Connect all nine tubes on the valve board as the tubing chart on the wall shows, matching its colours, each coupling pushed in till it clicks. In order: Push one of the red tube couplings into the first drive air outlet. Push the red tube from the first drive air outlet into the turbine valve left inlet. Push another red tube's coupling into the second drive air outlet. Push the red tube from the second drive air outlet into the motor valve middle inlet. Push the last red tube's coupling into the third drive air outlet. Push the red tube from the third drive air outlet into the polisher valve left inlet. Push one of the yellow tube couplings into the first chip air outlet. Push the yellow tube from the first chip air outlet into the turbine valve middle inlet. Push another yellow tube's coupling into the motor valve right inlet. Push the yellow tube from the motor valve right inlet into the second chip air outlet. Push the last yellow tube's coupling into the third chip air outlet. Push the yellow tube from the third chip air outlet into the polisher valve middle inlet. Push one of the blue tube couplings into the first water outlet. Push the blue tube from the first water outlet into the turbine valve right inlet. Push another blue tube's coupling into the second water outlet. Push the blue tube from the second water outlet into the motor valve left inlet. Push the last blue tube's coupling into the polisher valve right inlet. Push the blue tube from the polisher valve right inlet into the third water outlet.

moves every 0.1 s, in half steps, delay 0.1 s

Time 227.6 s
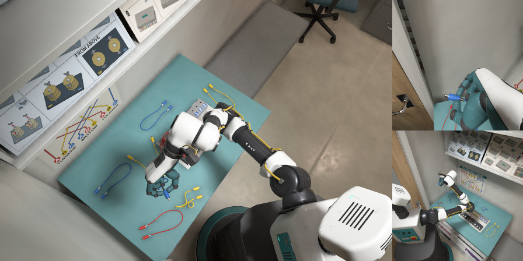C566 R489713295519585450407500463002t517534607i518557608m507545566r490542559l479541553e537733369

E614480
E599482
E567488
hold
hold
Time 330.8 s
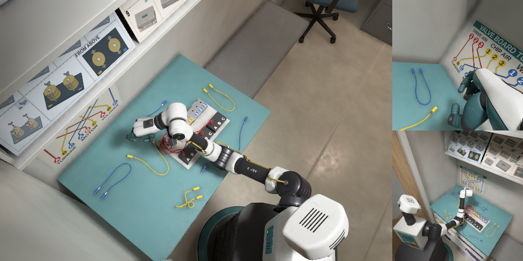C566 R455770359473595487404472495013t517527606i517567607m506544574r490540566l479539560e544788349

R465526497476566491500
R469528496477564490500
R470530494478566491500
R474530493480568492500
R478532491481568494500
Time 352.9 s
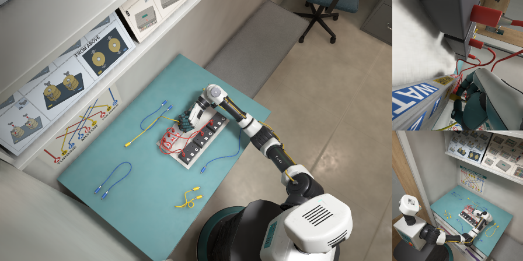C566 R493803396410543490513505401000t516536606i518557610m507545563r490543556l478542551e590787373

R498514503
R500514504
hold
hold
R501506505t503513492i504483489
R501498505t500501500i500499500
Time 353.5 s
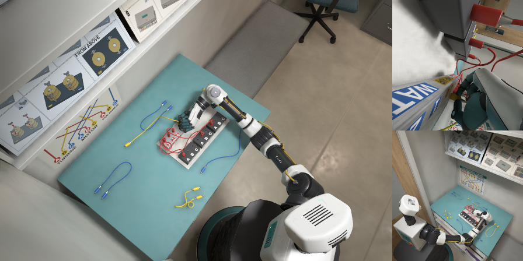C566 R493803396410543490513505401000t516536606i518557610m507545563r490543556l478542551e590788373

R500494504t500498500i500502500
R503492506t500495500i500504499
R518486513t500490500i499510498m500499503r500499502l500499501
R539478525t501492500i499510497m500499506r500498504l501498505
R566466542t501496500i499508496r500499503l500499503
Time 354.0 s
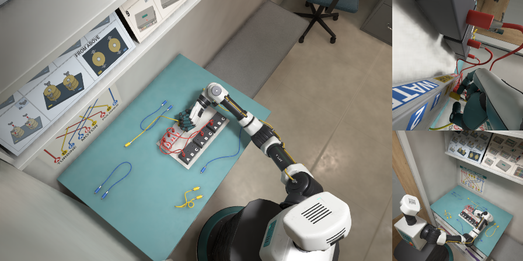C566 R495802398411544491512505401011t516529606i517565610m507545564r490542557l478541552e591787374

R579458555498502499500i500502498m500500506r500499506l501499506
R558446556490510494500i500498500m500500505l501499504
R519438548482520487500i500497501m500499505r500499505
R476434534470532480500r500500502l500500502
R448438526462540474500i500499500r500500502l500500501
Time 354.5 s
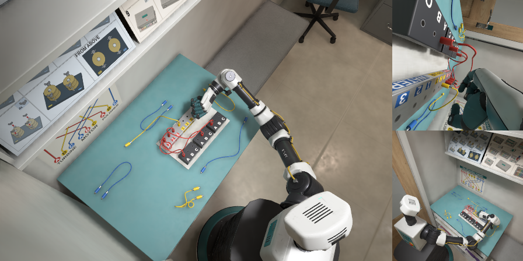C566 R507791412413549495503496400014t517527606i517568608m507543573r490540564l479539558e600778381

R435444516457544471500
R434452510457544471500
R434466503457544471500
R429476498457544471500
R427490490457546471500
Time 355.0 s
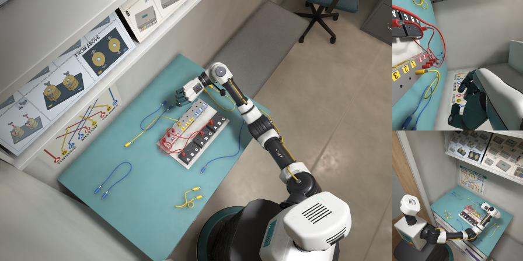C566 R491781416428569503463465414013t517527606i517567608m507543574r490540566l479539559e584774379

R426500485459546472500
R429510480459546472500
R431514476460548473500
R434518471459548474500
R435520469458548476500
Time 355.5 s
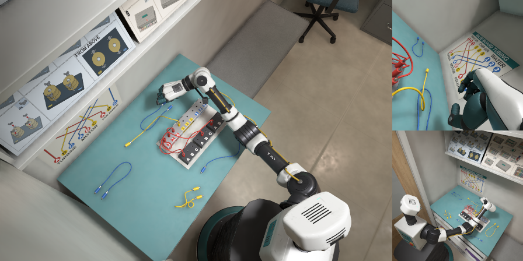C566 R474784412448586498425454452013t517527606i517567608m507543574r490540566l479539559e569774372

R437522466457550478500
R439526462457550478500
R442530457458550480500
R444532454460552481500
R447536448461554480500
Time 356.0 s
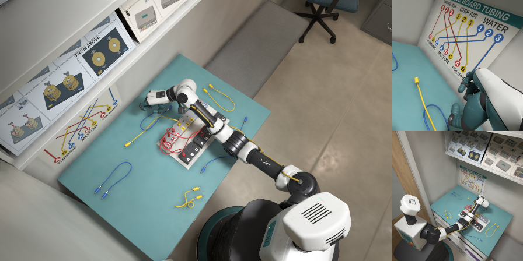C566 R459791403462591483408462504013t517527606i517567608m507543574r490540566l479539559e557778361

R450538443463554481500
R453540441463554483500
R459542439464554486500
R463540440466552487500
R469536443469548489500
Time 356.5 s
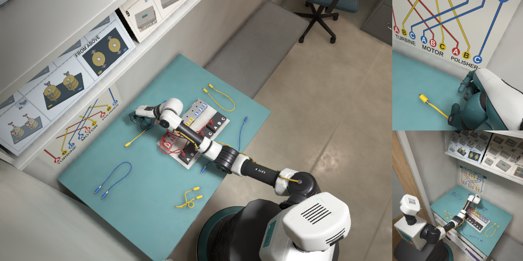C566 R447801389464588470418485555013t517527606i517567608m507543574r490540566l479539559e548783346

R475526451476540493500
R483518462481530496500
R491508479490516497500
R497502489
R500496496500502500500
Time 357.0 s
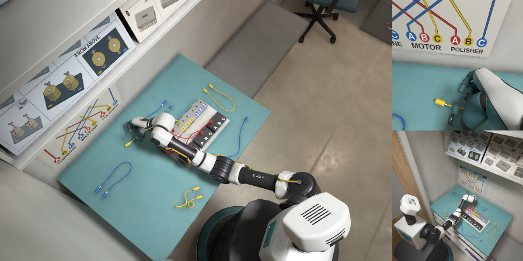C566 R442807380460585465434500575013t517527606i517567608m507543574r490540566l479539559e543785335

hold
hold
hold
R484518479
R467540465500502500500
R466550462
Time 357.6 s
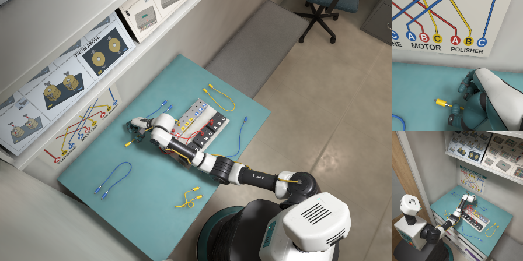C566 R441808379460585466435500576013t517527606i517567608m507543574r490540566l479539559e543785334

R477542475
R491530488
R499518495
R502508497
R502504497
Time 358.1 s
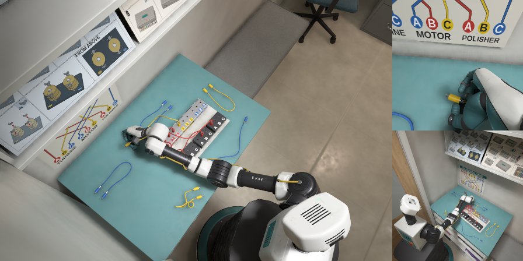C566 R435818374460585466435500576013t517527606i517567608m507543574r490540566l479539559e541783331

hold
hold
hold
Rt501504500i501495500
hold
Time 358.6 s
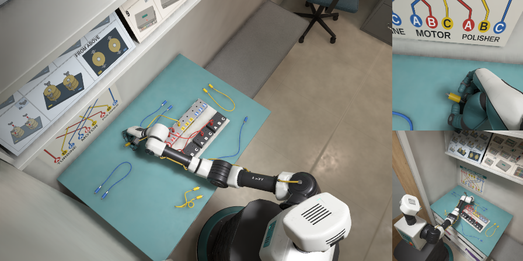C566 R436818374459585466435500576013t517527606i517567608m507543574r490540566l479539559e541783331

Rt500504500i500495500
Ri500495500
Rt499502500i500495500
Rt500498500i501495500
Rt500496500i501495500
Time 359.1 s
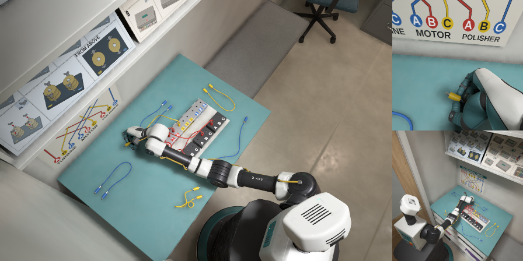C566 R435818374459585466435500576004t518532606i518559608m507543574r490540566l479539559e541783331

Ri501495500
Ri500495500
Ri500498500
Rt500503500i500499499
Rt500506499i501497498m500500498r500500498l500500498
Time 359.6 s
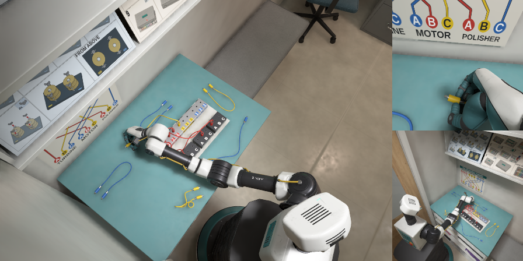C566 R435818374460585466435500576005t518528606i519554608m507543574r490540566l479539559e541783331

Rt500507498i501495497m500500497r500500497
Rt500506498i501494497m500500497l501500497
R501500498t500506498i501493497m500500497r500500497
Rm500500497r500500497l501501498
Ri501492496m500500497l500500498
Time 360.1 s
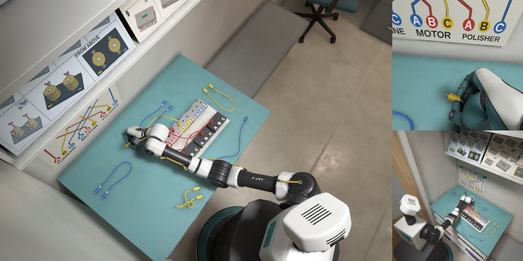C566 R436818374459585466435500576001t519533607i519555608m507543570r490540562l479539556e541783331

Rt500506497m500500497r500500497l500500498
hold
R503498499i502491496m500500497r500501497l500501498
R503480499
R503456499
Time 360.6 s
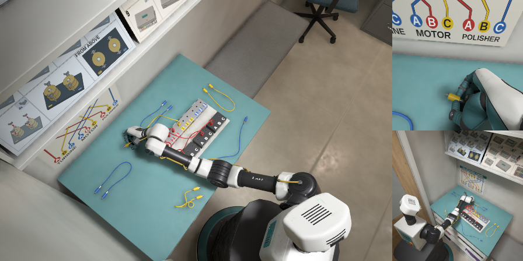C566 R436818374460585466435500576001t519533607i519555609m507543566r490541558l479540553e540783331

R507422504505492503500m500501498r499501498l500501498
R517398510510480506500t500503498i500493497
R533388519520464509500i500494497m500501500r500501500l500501500
R543386522527450513500i500493496l500500501
R552392521531442518500t500504497i501492496
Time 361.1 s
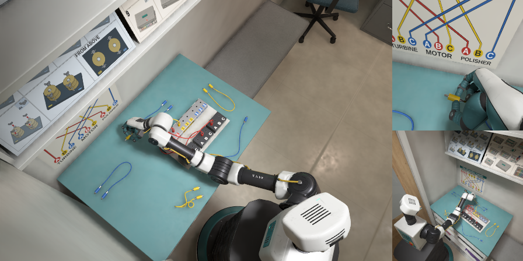C566 R440798377461586467424490564002t518533607i519555610m507544564r490542557l478542552e541783334

R557396517534442522500t500505497
R563406511537444524500i502491495m500500499r499501499l500500499
R566414506539444525500t500506496
R573424501540444523500i500490494
R578430497540446523500
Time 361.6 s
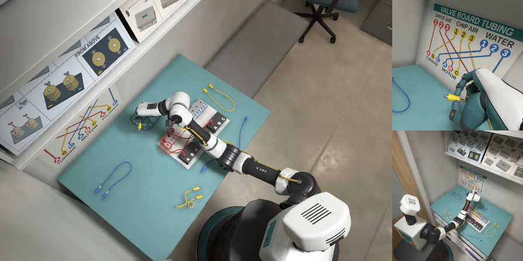C566 R454775381459588476409461515002t518533607i521555610m507545564r490543556l478542551e550784348

R582444490540448523500
R584454482542448524500
R587466474543448522500
R585472468543448522500
R584482463542450524500
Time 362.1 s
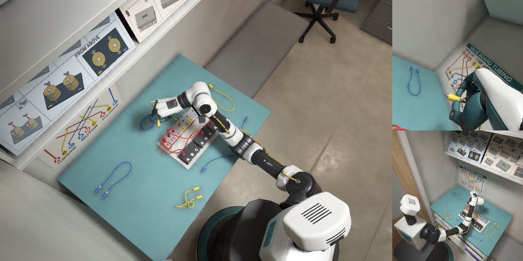C566 R475764378450586488424449460002t518533607i518555609m507544563r489543556l478541551e566785363

R580488461542450527500
R577494459544452528500
R574500460544454528500
R572512459544454528500
R570526459544452528500
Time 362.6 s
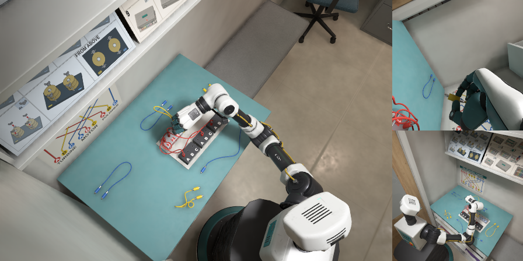C566 R491762371436576496456458421002t518533607i519555609m507544563r489543556l478541551e588785374

R564550461541452528500
R559574462539452529500
R547594467532458528500
R537598473524466526500
R528586479516476521500
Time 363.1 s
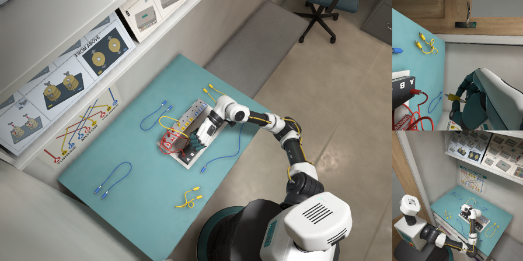C566 R507778361419559491502487401002t518533607i519555609m507544563r489543556l478541551e614779380

R522568485509484517500
R512538491504492509500
Rt499504497i501492495m500501499r500500499
Rt499502498i501494497m500500501r500499500
Rm500500502r500499502l501500501
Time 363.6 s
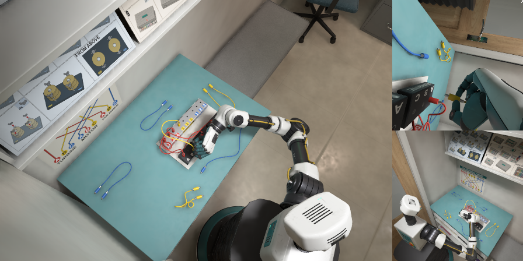C566 R510790358415551486512493401002t518533607i518555609m507545563r490543556l478541551e623779379

Rm500499503l501499502
hold
R501506498504500505500
R502524497506502513500
R502536497506502517500
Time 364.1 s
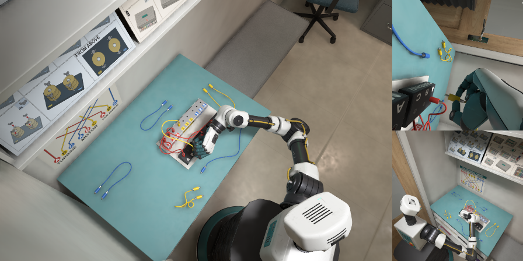C566 R510791359414550487512495401002t518533607i518555610m507544566r490542558l478540553e623779379

R501536498
R494528503
R487518506
R483508509
R480502511m500500501r500500501l500500501
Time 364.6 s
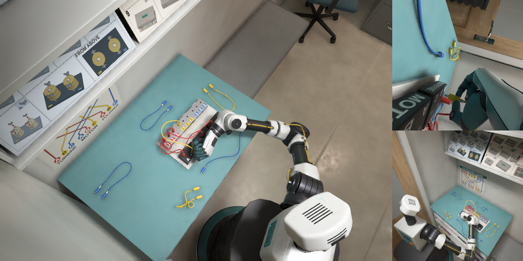C566 R509799360411544488512497401002t518533607i518555610m507544566r490542558l478540553e625783376

R480498511
R481496510
R486498508
R491498504
hold
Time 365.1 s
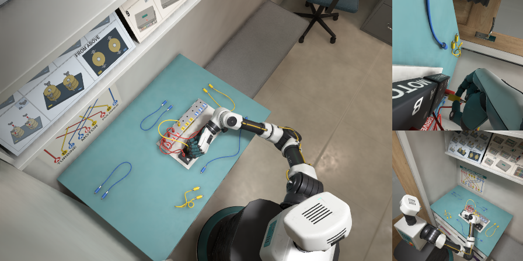C566 R504799363411544488512497401002t518533607i518555610m507544567r490542559l478540554e618790373

R498496499
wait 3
R502498497
R504500498
R504500498
R501502498
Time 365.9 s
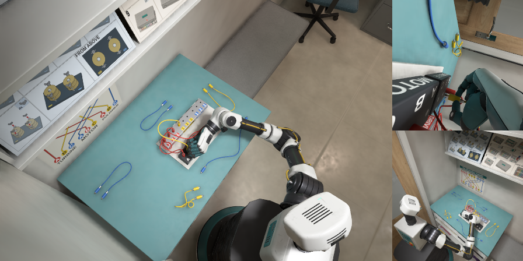C566 R504800363411544488512497401002t518533607i518555610m507544567r490542559l478540554e617790373

R501504498
R502504497
R502504497
R504502498
R504502498t499503498i501493496l501500500
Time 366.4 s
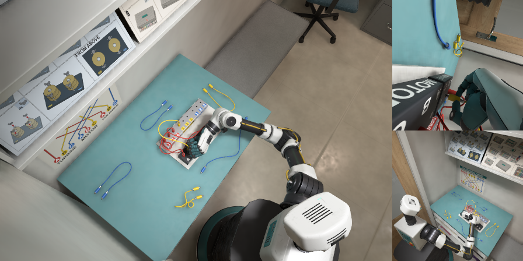C566 R504801363411544488512497401002t517533607i518555610m507544567r490542559l478540554e618791372

Ri502492496
Rt500504497i502491495m500500499r500500499l501501499
Rt500505497m500501498r500500498l500501498
Ri501490494m500500497r500501497
Rt501512493i502484490m500500499r500500499
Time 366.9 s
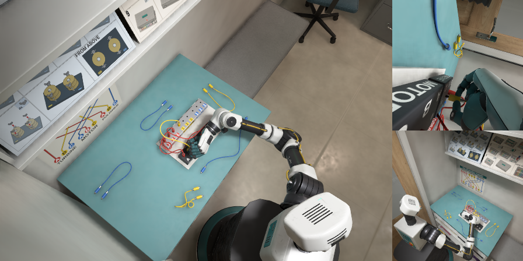C566 R505801363411544488512497401001t517533607i519555610m507544566r490542559l479541553e618790372

R502500501t503520487i505478482
R502502501t504525482i507474477
R501504503m500501499r500501499
R501506503t504525482l500500499
R500508504i507473477
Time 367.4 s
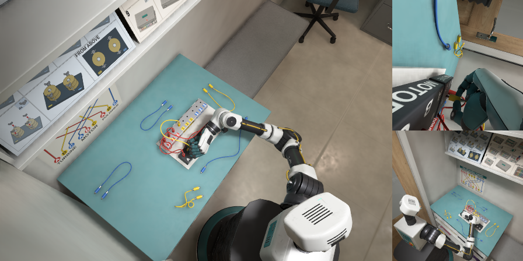C566 R505802363411544488512497401001t516534607i519555609m507544564r490542557l478541552e618790372

R501512505r500500499
R500518507
R500520507
R502520508
R502520508
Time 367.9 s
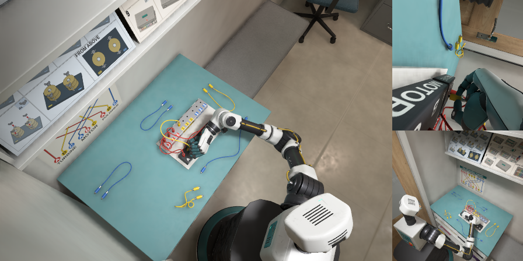C566 R505803363411543488512497401000t515536606i518556609m507545563r490543556l478541551e618791372

R502520508
R500518507
R494516506
hold
R495516504
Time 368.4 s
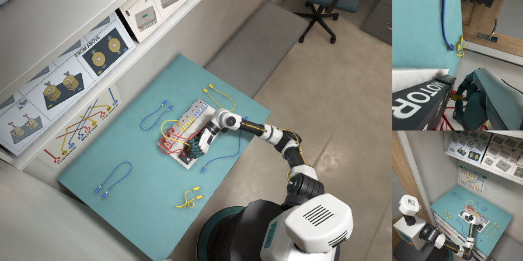C566 R505803364411543488512497401000t513537605i518557610m507545563r490543556l478541551e618791372

hold
hold
hold
R500504504t506520488i506475482m500500499
R500498504t502509496i502488494
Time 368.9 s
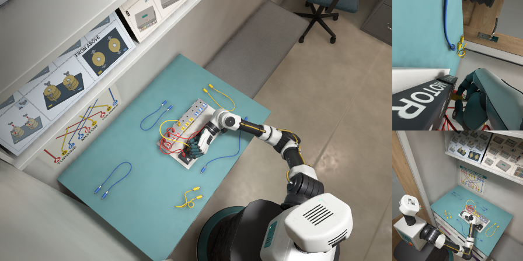C566 R505804364411544488512497401000t514536605i518557610m507545563r490543556l478541551e617792371

R500496504t500499500i500501500m500500501
R503494502t500497500i500503500m500500501
R520488493t499496499i499504499
R543480478t500489501i499510498m500499504r500498503l501499503
R557472454t502493502i499509498m500500506r500497504
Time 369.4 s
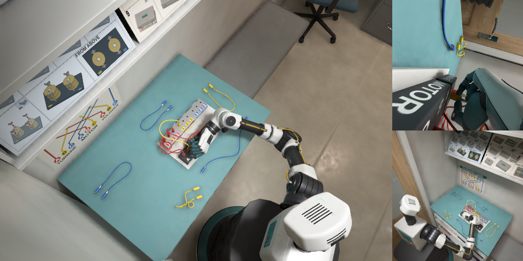C566 R506803364411544488512497401004t514533606i518560610m507545564r490543556l478541551e620790373

R559468435t503496501i500505499m499500506r500498506l501498506
R553472424493496496500m499500506
R543478426481492489500m500499504l500500503
R526484439474490478500m500499503r500500502l500500502
R507488456473492463500r500500502l500500502
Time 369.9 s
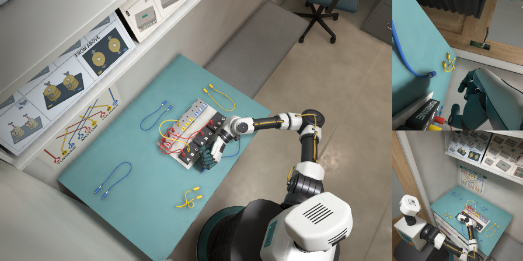C566 R519797350413546484513492401014t517526607i518568608m506544572r490540563l479539557e634762382

R496488470477494452500m500500501r500500502
R494474490486502441500r500500502
R497456505493510436500
R501444519498518436500
R502444524499522442500
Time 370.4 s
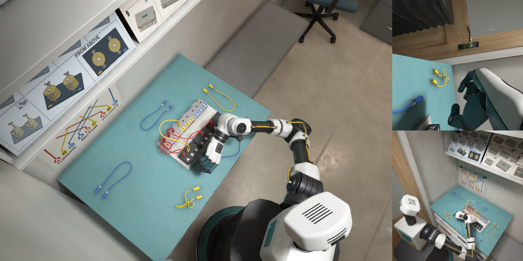C566 R521793344438574474506471404014t517527607i518568608m506544574r490540565l478539559e623780378

R500452528499522453500
R498462524499518465500
R499478513500510479500
hold
hold
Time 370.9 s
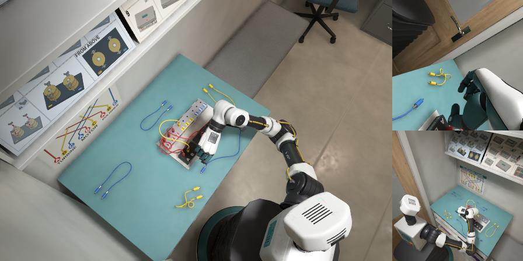C566 R522784350465592480481473406014t517527607i518568608m506544574r490540566l478539559e609783378

hold
E490502
E465507
E432514
E401520
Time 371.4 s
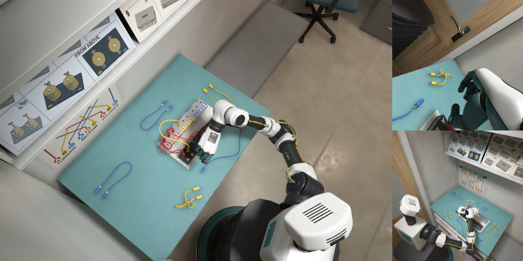C566 R522784350466592481481473406014t517527607i518568608m506544574r490540566l478539559e609783378

E383524
E381525
E397521
E429515
hold
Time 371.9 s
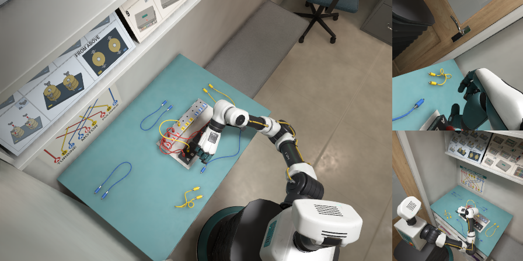C566 R522784350466592481481473406014t517527607i518568608m506544574r490540566l478539559e609783378

hold
hold
hold
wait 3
R500492498
R500482498e502486500
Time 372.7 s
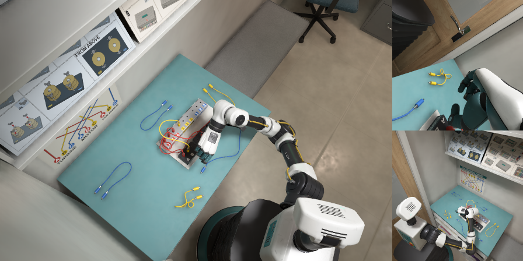C566 R522784350466592481481473406014t517527607i518568608m506544574r490540566l478539559e609783378

R501468496e501474496
R501454496e503462493
R501448496e498458492
R500440498e497454495
R500440498500500500500e497454495
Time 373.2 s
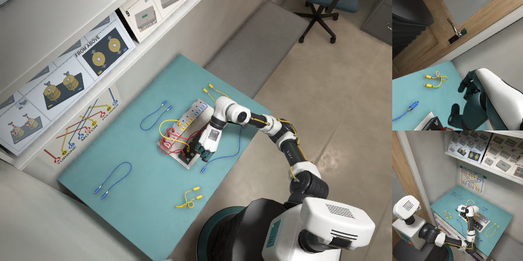C566 R522776350466592481481473406014t517527607i518568608m506544574r490540566l478539559e608777377

R500446498e499454494
R500452498e501456494
R499454496e501458494
R499454496e501458496
R501456496e503458495
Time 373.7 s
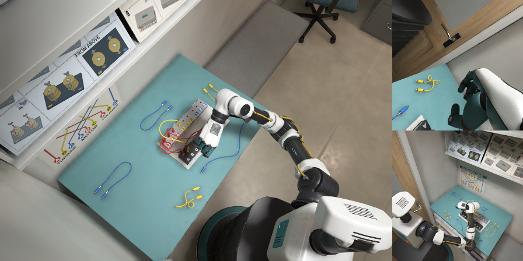C566 R522763350466592480481473406014t517527607i518568608m506544574r490540566l478539559e606766375

R501456498e503456495
R500454498e503454495
R500452498e503452495
R500452498e503452497
R500452498e501454498
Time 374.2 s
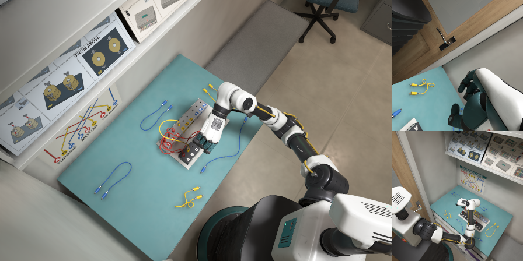C566 R522752350466592480481473406014t517527607i518568608m506544574r490540566l478539559e605756373

R499456496e503456497
R499462496e505458497
R499472496e507464496
hold
R501494498
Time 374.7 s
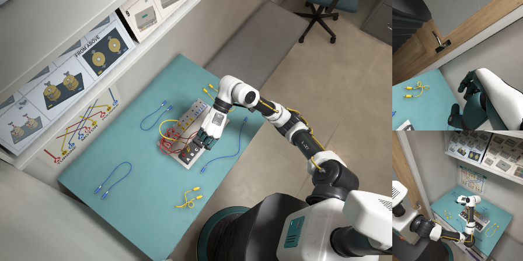C566 R522742350466592480481473406014t517527607i518568608m506544574r490540566l478539559e605746372

hold
hold
hold
hold
B500500502
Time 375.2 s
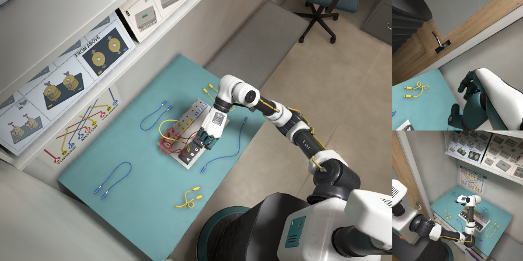C566 R522742350466592480481473406014t517527607i518568608m506544574r490540566l478539559e606745372

B499499509
B498499521
R500496498 B498498534
B497497546
B496496556
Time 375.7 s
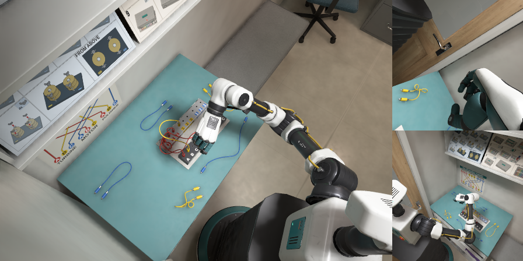C566 R516742344467592478488473404014t517527607i518568608m506544574r490540566l478539559e600745372

B496495563
B496495570
B495495574
B495495576
B495495574
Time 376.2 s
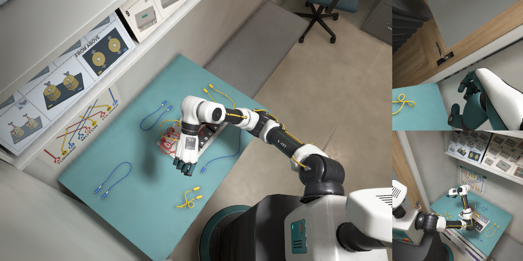C566 R501742322474592470513473405014t517527607i518568608m506544574r490540566l478539559e575745371

B496495572
B496495566
B496496559
B497497549
B497497539
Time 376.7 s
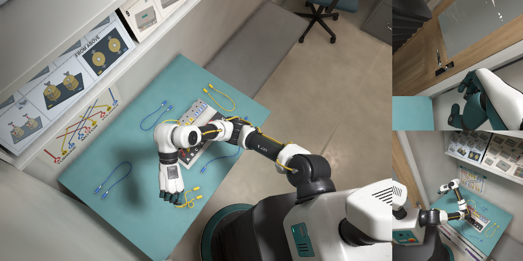C566 R492742298482592465536473411014t517527607i518568608m506544574r490540566l478539559e551745363

B498498528
B499499515
hold
B500500501
B500500502
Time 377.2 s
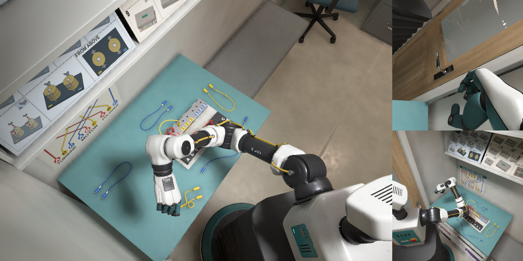C566 R490742290485592464543473414014t517527607i518568608m506544574r490540566l478539559e543745359

B500500505
B499500507
B499500508
B499499509
B499499511
